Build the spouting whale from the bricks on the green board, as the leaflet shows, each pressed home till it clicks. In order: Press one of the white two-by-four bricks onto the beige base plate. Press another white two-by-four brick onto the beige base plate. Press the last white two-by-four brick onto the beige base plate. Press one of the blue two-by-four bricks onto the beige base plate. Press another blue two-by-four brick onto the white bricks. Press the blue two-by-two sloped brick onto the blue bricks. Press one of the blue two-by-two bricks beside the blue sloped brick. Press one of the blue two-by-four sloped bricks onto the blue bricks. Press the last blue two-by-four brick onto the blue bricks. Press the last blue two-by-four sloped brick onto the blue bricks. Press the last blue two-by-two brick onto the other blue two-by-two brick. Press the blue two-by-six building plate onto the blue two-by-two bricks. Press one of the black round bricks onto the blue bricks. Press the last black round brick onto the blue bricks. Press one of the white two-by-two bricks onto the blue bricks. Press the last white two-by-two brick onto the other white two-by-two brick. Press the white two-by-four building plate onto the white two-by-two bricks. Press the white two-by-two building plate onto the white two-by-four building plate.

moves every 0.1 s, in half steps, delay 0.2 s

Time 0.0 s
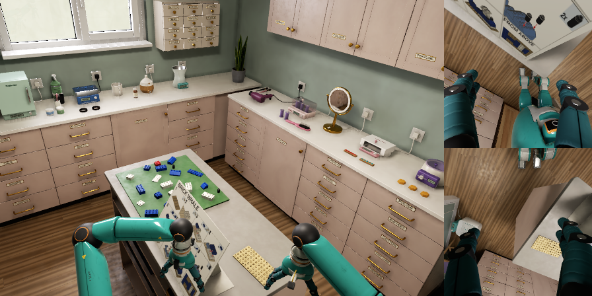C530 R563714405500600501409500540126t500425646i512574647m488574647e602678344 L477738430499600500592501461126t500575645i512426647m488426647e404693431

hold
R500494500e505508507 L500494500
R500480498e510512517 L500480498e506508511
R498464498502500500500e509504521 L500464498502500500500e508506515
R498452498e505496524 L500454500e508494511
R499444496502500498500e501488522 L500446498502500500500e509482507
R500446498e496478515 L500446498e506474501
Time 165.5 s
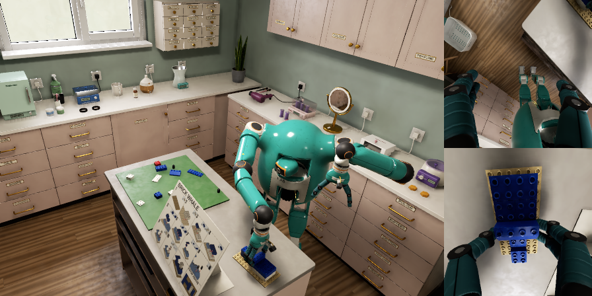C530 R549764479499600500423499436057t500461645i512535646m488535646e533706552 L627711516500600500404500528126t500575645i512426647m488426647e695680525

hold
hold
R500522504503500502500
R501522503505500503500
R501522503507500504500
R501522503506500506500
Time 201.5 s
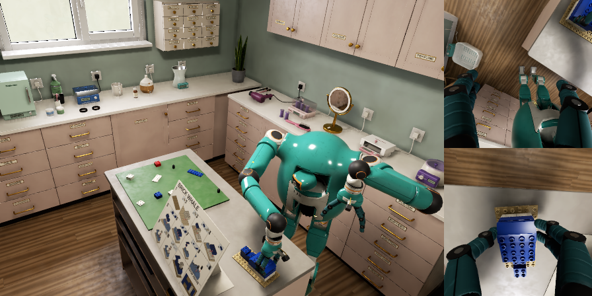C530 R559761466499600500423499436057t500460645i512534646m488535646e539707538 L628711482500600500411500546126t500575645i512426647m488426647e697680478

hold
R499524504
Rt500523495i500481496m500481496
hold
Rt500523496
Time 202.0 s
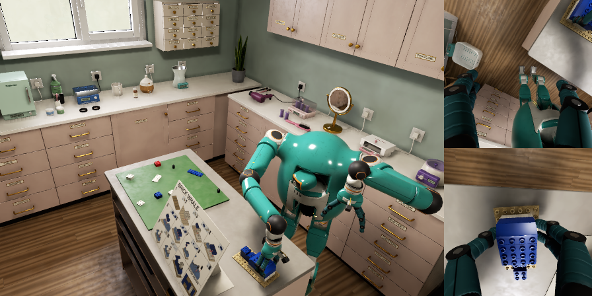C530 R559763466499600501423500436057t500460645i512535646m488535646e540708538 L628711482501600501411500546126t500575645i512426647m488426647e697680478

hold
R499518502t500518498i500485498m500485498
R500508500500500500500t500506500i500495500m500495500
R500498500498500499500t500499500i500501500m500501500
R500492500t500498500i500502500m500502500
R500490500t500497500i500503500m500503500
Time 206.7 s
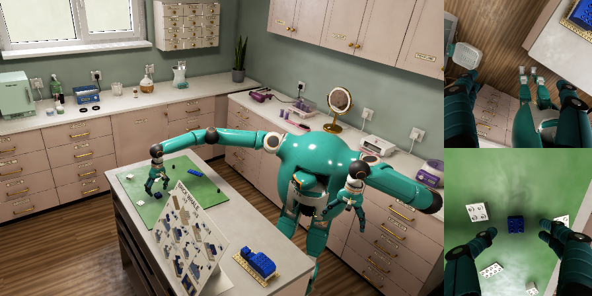C530 R427764584497600497425495435066t500458646i512541647m488541647e495698621 L628711482500600500411500546126t500575645i512426647m488426647e697680478

R500512500t500512500i500488500m500488500
Rt500512500i500488500m500488500
R500500500t500511500i500488500m500488500
Rt500506498i500495499m500495499
Rt500514494i500490496m500490496
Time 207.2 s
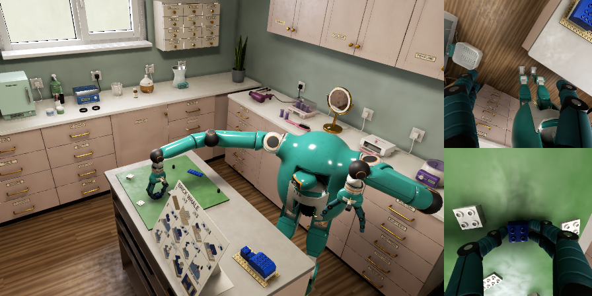C530 R427770584496600497424495435030t500476646i512523647m488523647e495702621 L628711482500600500411500546126t500575645i512426647m488426647e697680478

Rt500523489i500484493m500484493
Rt500523490i500483494m500483494
Rt500523490i500482494m500482494
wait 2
R500478500
R506456500
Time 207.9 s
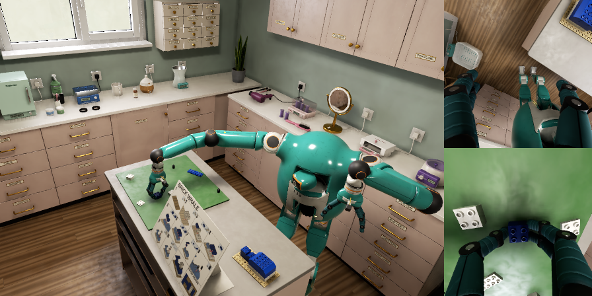C530 R427770584496600497424495435026t500479645i512521646m488522646e495702621 L628711482500600500411500546126t500575645i512426647m488426647e697680478

R535448501
R568454503
R596466504
R615482502
R625490490
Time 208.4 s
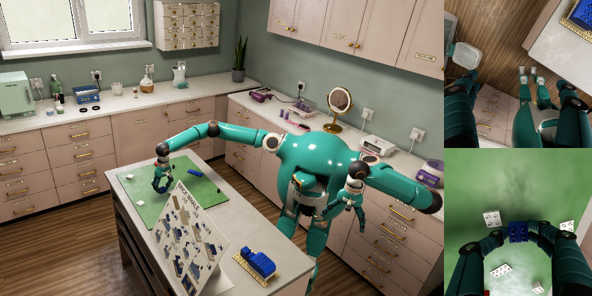C530 R437759584495600497424495435026t500479645i512521646m488522646e497693630 L628711482501600500411500546126t500575645i512426647m488426647e697680478

R627492472
R620492449
R611490429
R599488415
R590490405e468562462
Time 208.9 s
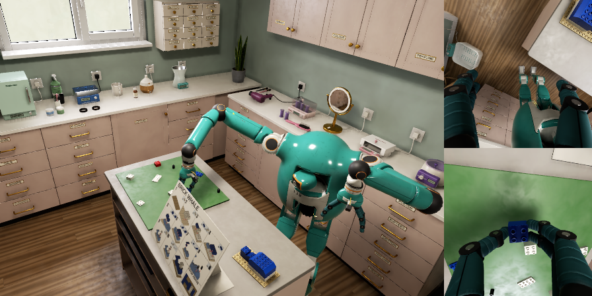C530 R469756576495600497424495435026t500479645i512521646m488522646e505673640 L628711482501600500411500546126t500575645i512426647m488426647e697680478

R585490399e462578441
R582490396e465582421
R580486396e471576407
R582490396e480568393
R582492396
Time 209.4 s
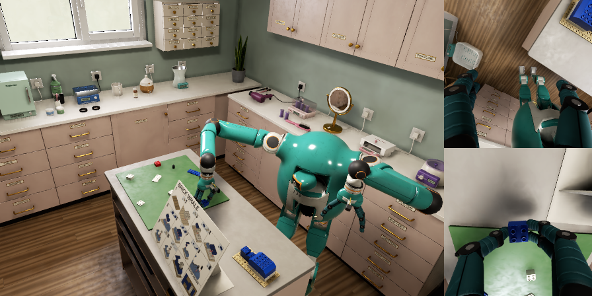C530 R490753552496600497424495435026t500479645i512521646m488522646e497689629 L628711482501600500411500546126t500575645i512426647m488426647e697680478

R582490396500502500500
R582492396
R582494396
R582496396
R582498396
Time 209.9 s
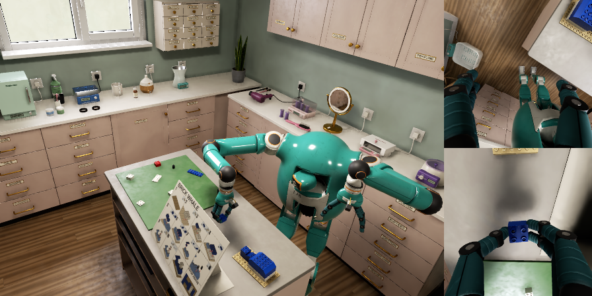C530 R515751521496600497423495436026t500479645i512521646m488522646e495704597 L628711482501600500411500546126t500575645i512426647m488426647e697680478

R575504405
R565508418
R546516441e538502443
R528526467
R511526487
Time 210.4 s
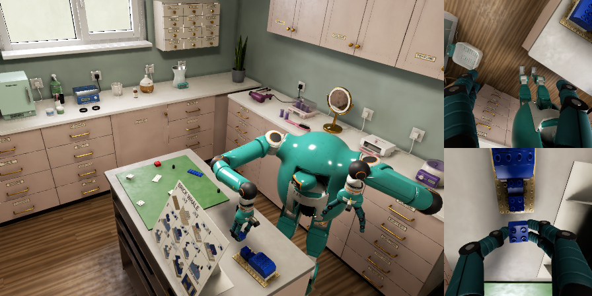C530 R534751496496600498423496436026t500479645i512521646m488522646e507709567 L628711482501600500411500546126t500575645i512426647m488426647e697680478

R503522499
R498514499
R498512499
R500506500
hold
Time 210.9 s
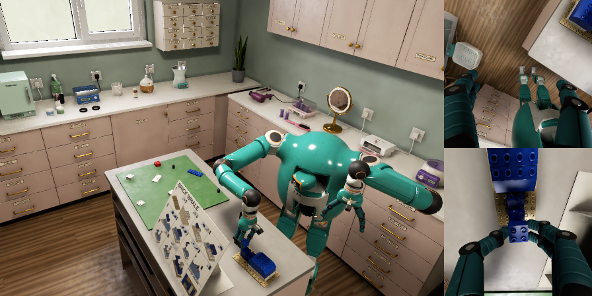C530 R536757493496600497423495436026t500479645i512521646m488522646e510711563 L628711482501600500411500546126t500575645i512426647m488426647e697680478

hold
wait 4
R499506502497500501500
R501510503497500503500
R501510503
R500508500
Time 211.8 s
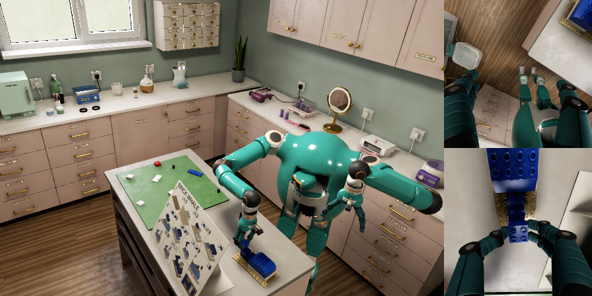C530 R536757493496600497424495436026t500479645i512521646m488522646e510711564 L628711482500600500411500546126t500575645i512426647m488426647e697680478

R500510500t500522491i500481493
R500510500
R500510500
R500512500
R499514502
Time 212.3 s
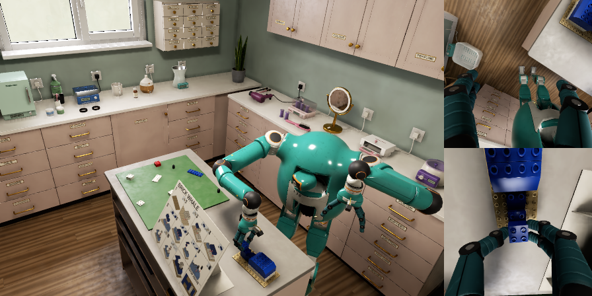C530 R536760494495600496424493436026t500479645i512521646m488521646e510713564 L628711482500600500411500546126t500575645i512426647m488426647e697680478

R499512502
hold
R500512500
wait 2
R500506500t500511496i500490497m500490497
R500502500t500499500i500499500m500499500
R500500500t500498500i500501500m500501500
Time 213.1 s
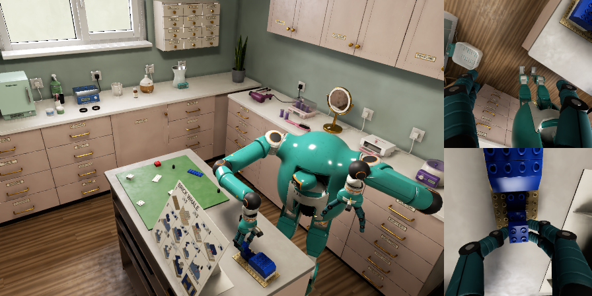C530 R536761494495600495424493436025t500479644i512521646m488522646e510713564 L628711482501600500411500546126t500575645i512426647m488426647e697680478

R500498500t500498500i500503500m500503500
Rt500497500i500504500m500504500
R500492500
R500474500
R500460500t500498500i500502500m500502500
R500472500t500498500
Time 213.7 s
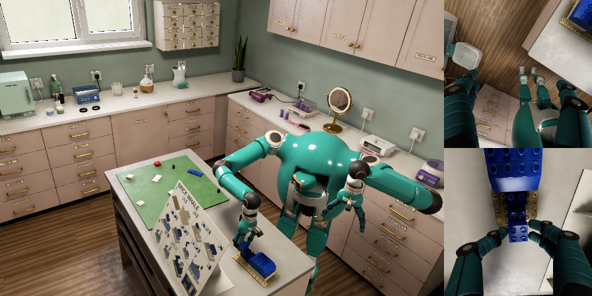C530 R536761494495600496424493436033t500475645i512525646m488525646e510713564 L628711482500600500411500546126t500575645i512426647m488426647e697680478

R500490500
Rt500498500i500501500m500501500
hold
Rt500499501
Rt500493503i500507502m500507502
Rt500480505i500519504m500522504
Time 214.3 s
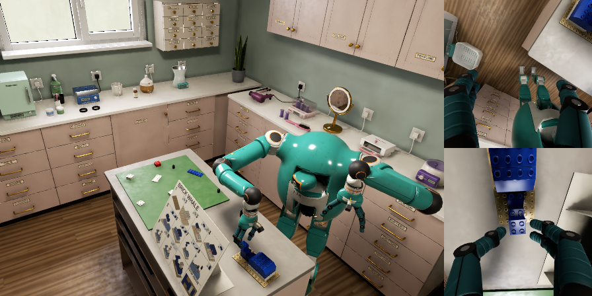C530 R536755494495600496424493436039t500471645i512528646m488528646e510710564 L628711482500600500411500546126t500575645i512426647m488426647e697680478

Rt500466503i500535503m500532503
Rt500462498i500536499m500539498
Rt500474496
Rt500486496i500517496m500517496
Rt500492498i500509498
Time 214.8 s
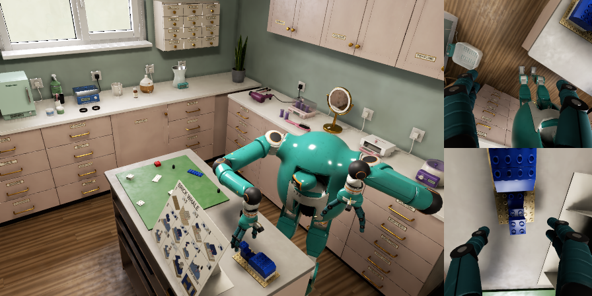C530 R536755494495600496424493436110t500435648i512562650m488563649e510710564 L628711482500600500411500546126t500575645i512426647m488426647e697680478

Rt500494499
Rt500497500m500501500
R497498503t500505500i500496500m500495500
R489490515500498500500t500513500i500488500m500487500
R475480532
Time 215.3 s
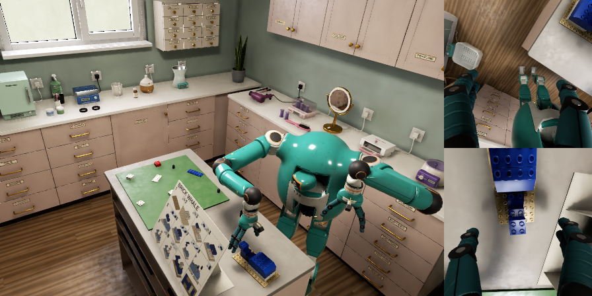C530 R536755494495600496424493436126t500424646i512574647m488574646e510710564 L628711482500600500411500546126t500575645i512426647m488426647e697680478

R456482559501494498500t500510499i500489499m500489499
R438490581501492498500t500507500i500489500m500489500
R426498598503492499500t500506500i500489500m500488500
R420500604503490499500t500506500i500488500m500487500e455476620
R419502606503490499500t500506500i500489500m500488497
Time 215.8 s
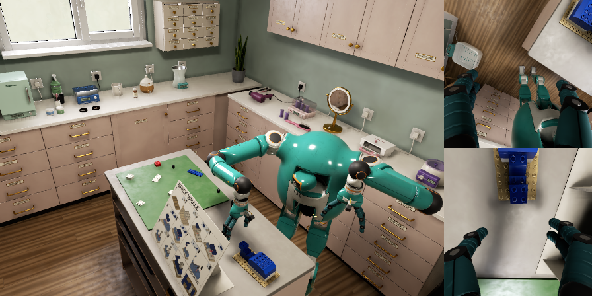C530 R528751506496600495426494433102t500439646i512559647m488558646e502709576 L628711482500600500411500546126t500575645i512426647m488426647e697680478

R419504608503490499500t500507500i500488495m500488492
R419506606503490497500t500508500i500488490m500487486
R419504606503490499500t500509500i500487485m500490487
R419506606503490499500t500509496i500495492m500496493
R419506606503492499500t500510492i500497493m500498496
